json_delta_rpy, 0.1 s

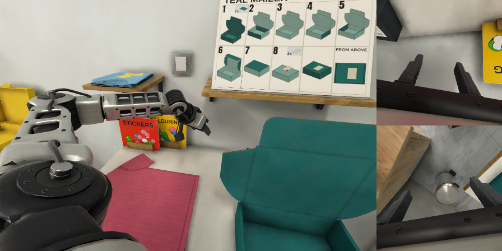R 312 -255 928, 0 0 -100, 0 100 0, 110. L 486 490 960, 66 15 -74, -22 98 0, 60. Base. Head 52 28. Camera 96 72 1281, 54 70 -47, 79 -61 0

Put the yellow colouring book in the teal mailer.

{"left": {"position": {"x": -0.4, "y": 2.6, "z": 0.5}, "rotation": {"roll": -0.1, "pitch": -0.2, "yaw": 1.0}}}
